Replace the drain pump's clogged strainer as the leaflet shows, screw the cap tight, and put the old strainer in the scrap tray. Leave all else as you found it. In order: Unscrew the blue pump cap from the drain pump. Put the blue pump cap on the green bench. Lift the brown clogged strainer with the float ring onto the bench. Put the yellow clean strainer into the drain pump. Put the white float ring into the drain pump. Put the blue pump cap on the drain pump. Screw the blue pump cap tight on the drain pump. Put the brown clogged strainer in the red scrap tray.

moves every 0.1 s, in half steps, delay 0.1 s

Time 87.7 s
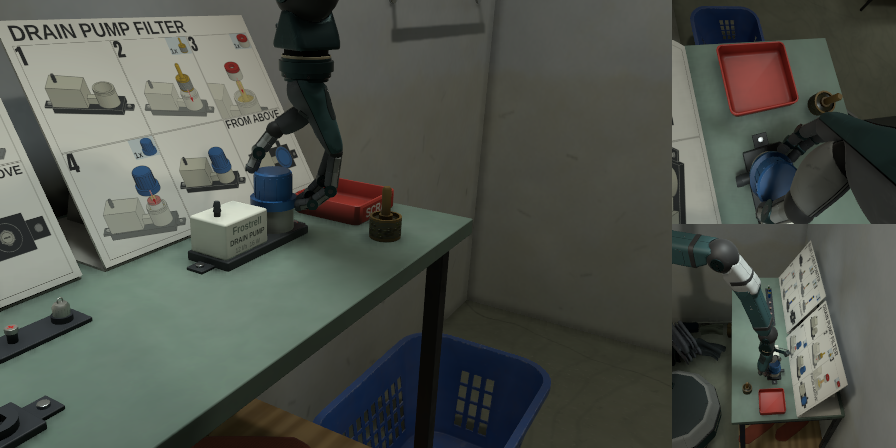C520 R483561450440580503580560497060t512509624i522584625m504585625e516422417

Rt507514499i498491499m500496500
hold
Rt508515499
Rt504508500i499496500m500498500
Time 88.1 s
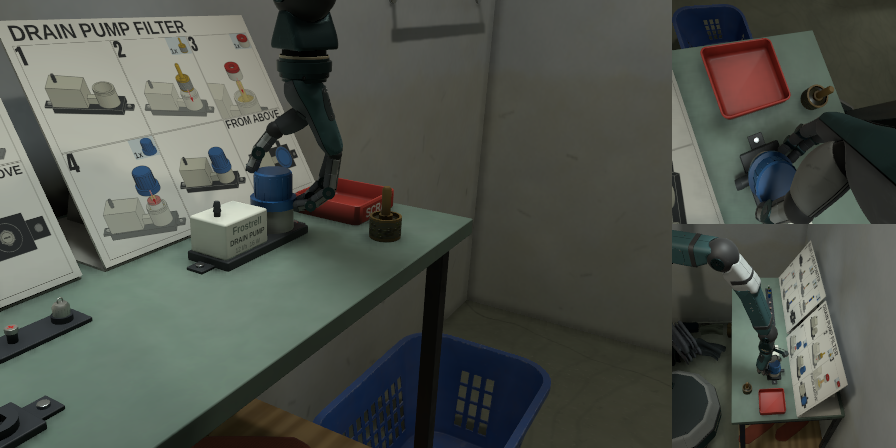C520 R483561450440580505580560494060t513509624i522584625m504584625e516422417

R499502501500500500500t499500500i500501500m500501500
R499502501500498500500t500498500i500502500m500502500
R499502501500496500500t500496500i500504500m500504500
R499502501500490500500t501495500i500506500m500506500
R498500504500484500500t502496500
R498500504500472500500t502498500i499502500m500502500
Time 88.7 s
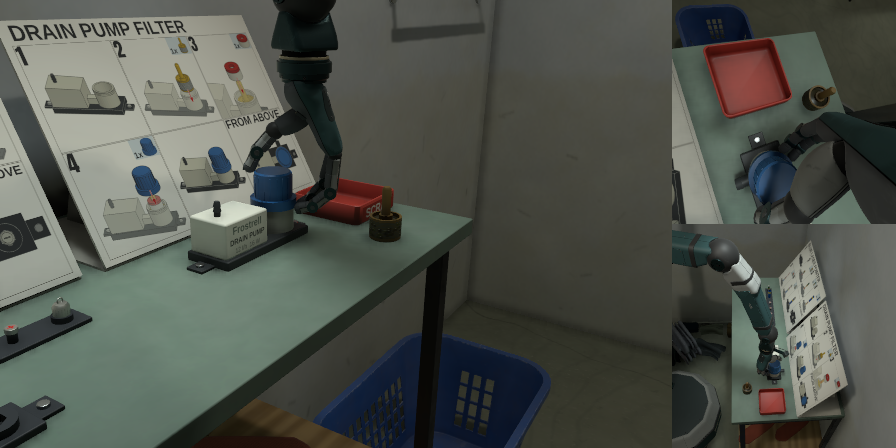C520 R483561450440580502580560498070t512504624i522589625m504589625e517423417

R498500507500456500500t502500500
R498500507500450500500
R498500507501458501500
R500500503500472500500
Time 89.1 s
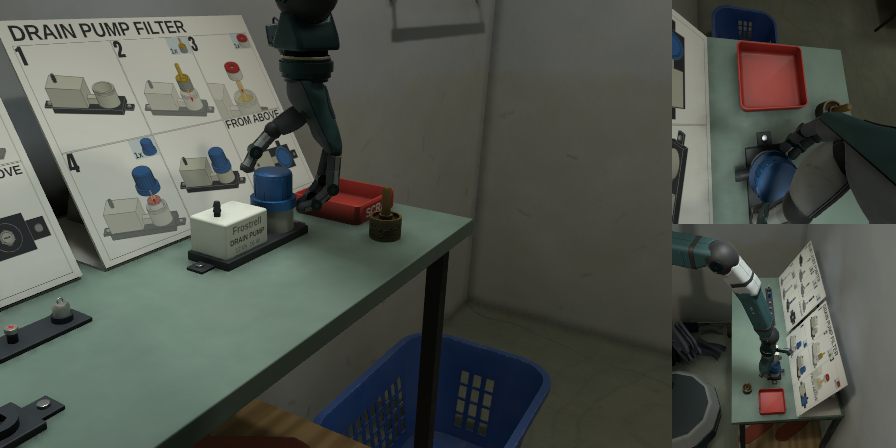C520 R483561451442580484577560521072t514503624i521590625m504590625e518424418

R499500501
R500500500500496500500
R500500500
hold
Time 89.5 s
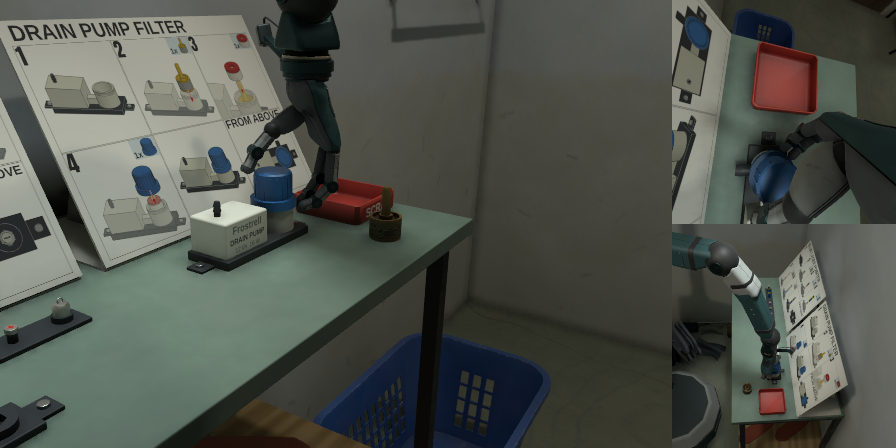C520 R483561451444580479575560528072t515503624i521590625m504590625e518424418

Rt501506500i500494500m500495500
hold
Rt500506500i500494500m500495500
Rt500501500i500499500m500495500
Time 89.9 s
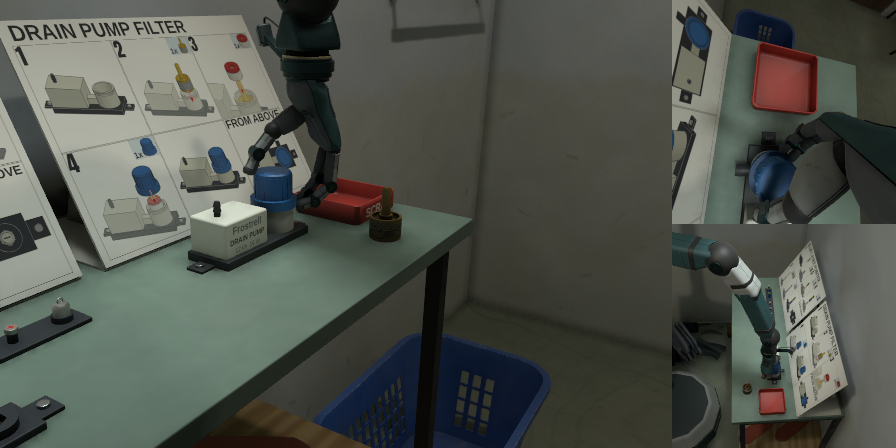C520 R483561451444580479575560528063t515507624i521586625m504585625e518424418

Rt500506500i500496500m500498500
Rt501519499i500488500m500495500
Rt502531496i499480499m500491499
Rt502533494i499479497m500490498
R500502500500508500500t503533494i499478497m500488498
R500502497500522500500i499478497
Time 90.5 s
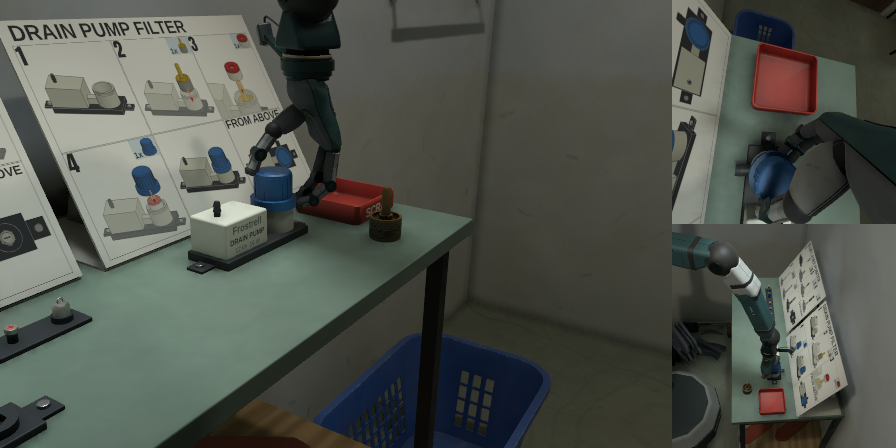C520 R483561451443580480575560526059t514510625i521584625m504584625e518424418

R500502494500534500500
R502502493500542500500t505533493
R500504492500544500500
R500504492500542500500t511533493
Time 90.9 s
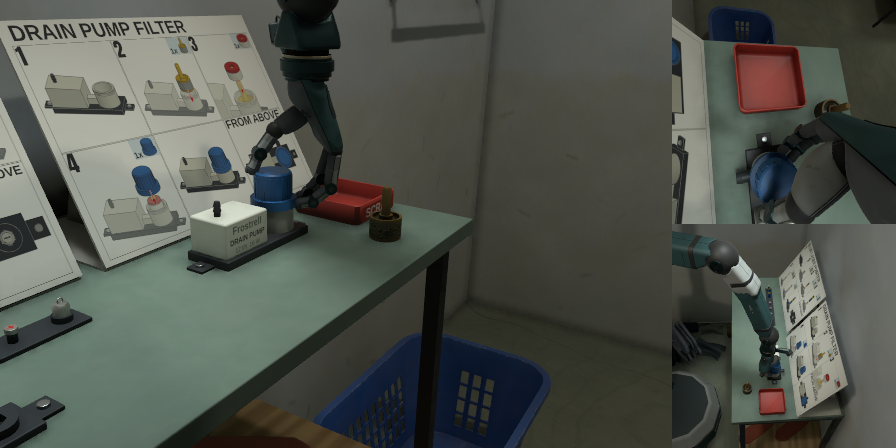C520 R483561451440580496579561507058t507511624i523582625m505585625e517423417

R500504492499532499500
R499504493499518499500t516533494m498487498
hold
R499506496t517532494
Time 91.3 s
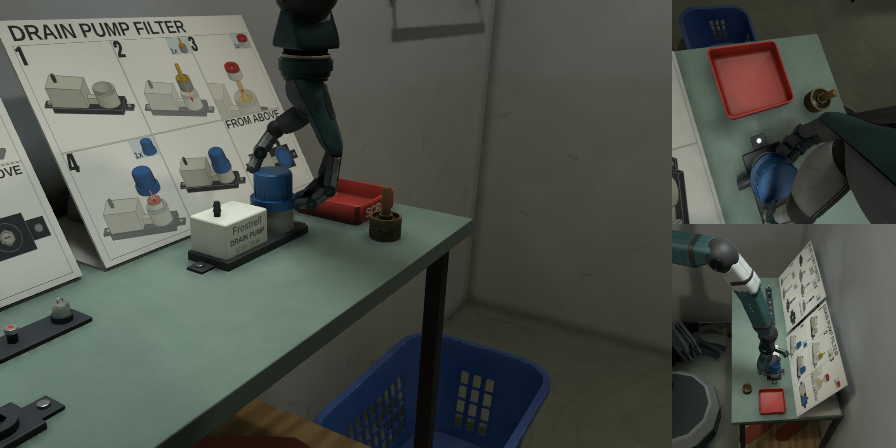C520 R483560451439579503579561496056t507512624i524581625m504584625e517422417

Rt518532494
Rt509517499i498490499m500494499
R497506497499502499500t499500500i500500501m500501500
Rt498498500i500502500m500503500
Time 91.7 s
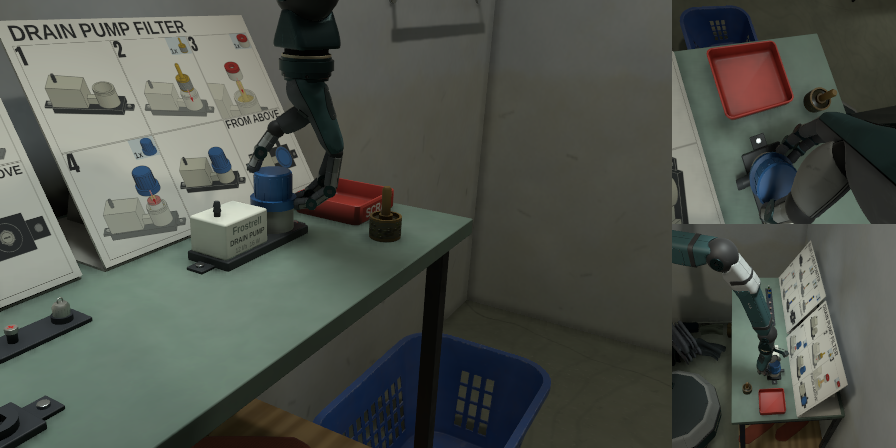C520 R483560451439579503579561497058t508510624i524582626m504584625e517422417

R497504497499500499500t499496500i499504500m500505500
R496498498499492499500t502489499i499510499m500511500
R499492501499478499500t505490500i498511500m500510501
R500482506500460500500t506495500i497509499m500503500
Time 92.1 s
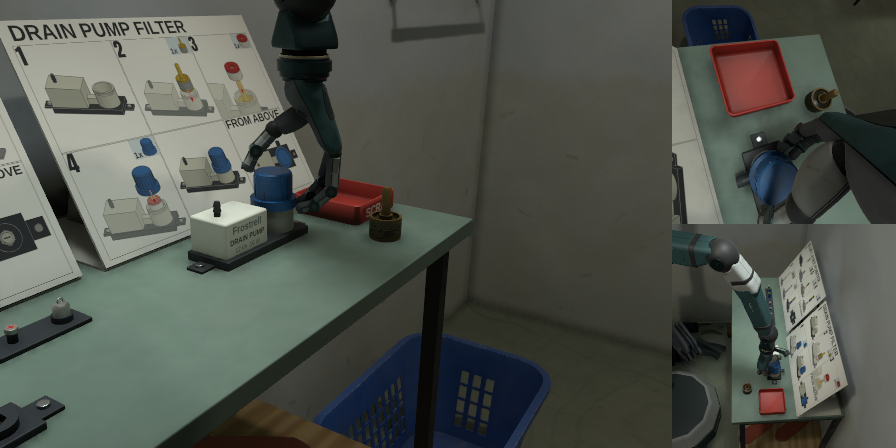C520 R482560450440580498580560502078t509501624i524592625m504595625e517422417

R498472510500438500500t505500501i498501500m500497500
R497464511500424500500t503502501i499497500
R494462511500418500500
R494466508500426500500t501501500
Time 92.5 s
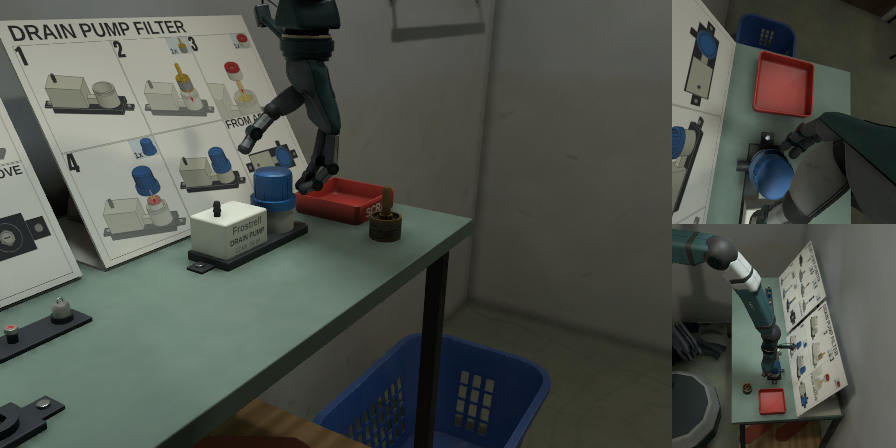C520 R482553451448580470569560540076t514501625i521592625m504592625e519417418

R494472505500440500500
R496484504500460500500
R499494501
hold
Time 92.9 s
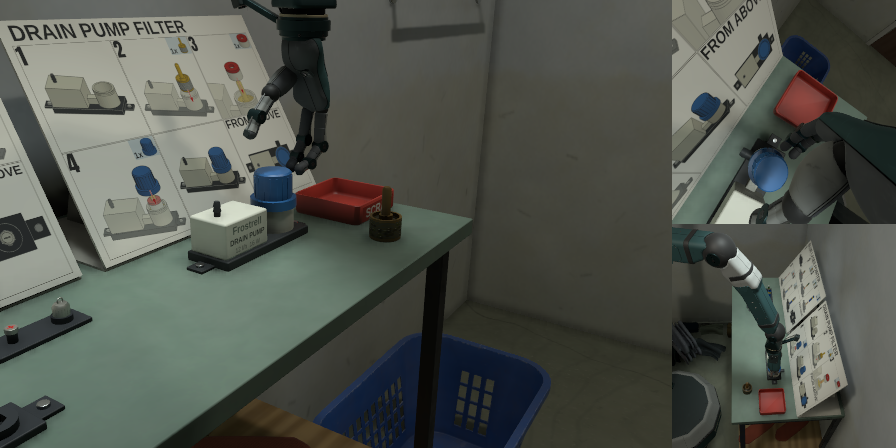C520 R482550452460580455554560559075t515502624i521592625m504592625e520416418

hold
hold
R513498502506490503500t500511500i500488500m500488500
R525496504510478507500
R538492506517468509500t500511500i500488500m500488500
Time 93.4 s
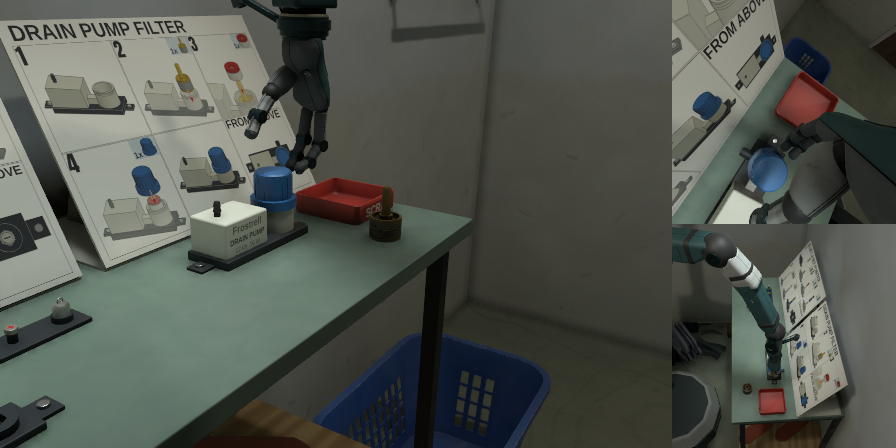C520 R483549452460580455550560563063t515507625i521585625m504585625e521414419

R545490504521460511500t500510500i500488500m500488500
R551488505525454509500t500510500i500490500m500493500
R551488502527452505500t500509500i500495500m500495500
R551488502530452502500t501502500i500497500
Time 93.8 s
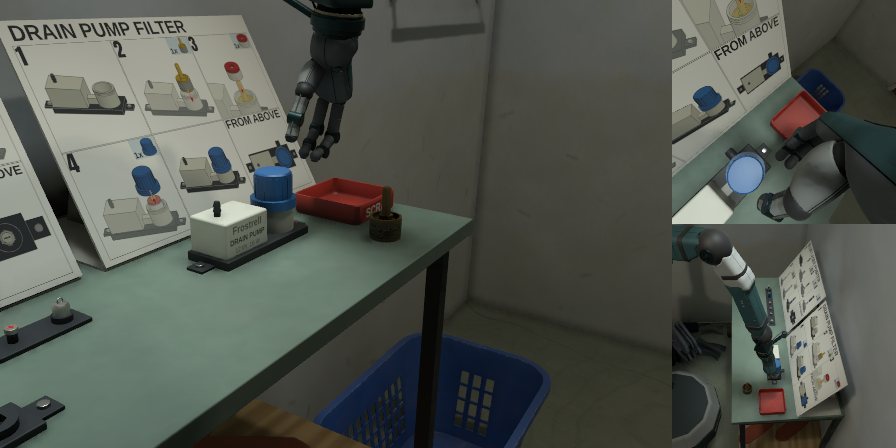C520 R493547453468585458524550583038t515520625i521571625m504573625e527407421

R548488499531454501500t501511498i499490498m500493499
R548490496531454498500t500505499i500496499m500498499
R548492493534454496500t501514497i500493498m500495499
R548502490536456494500t500496501i500505501m500502501
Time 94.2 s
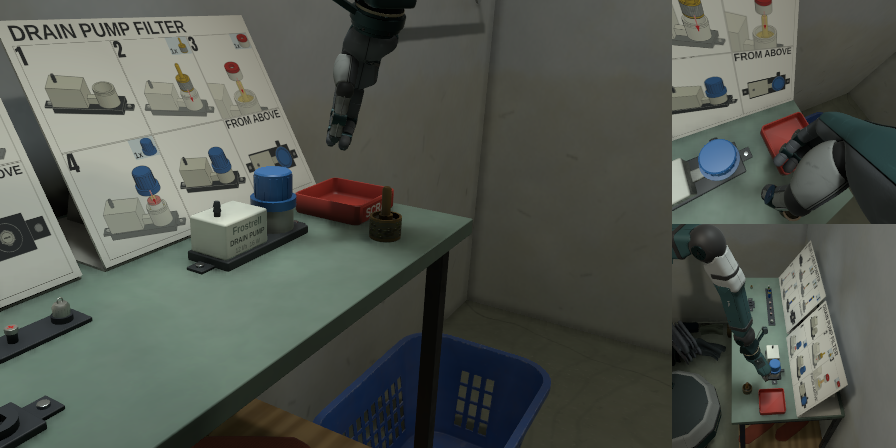C520 R504545453481593469494530595024t515528623i521565624m504568624e531403423

R546514487536458491500m500502501
R544526486537460490500
R540534484537464490500
R533532486531472490500i500501500
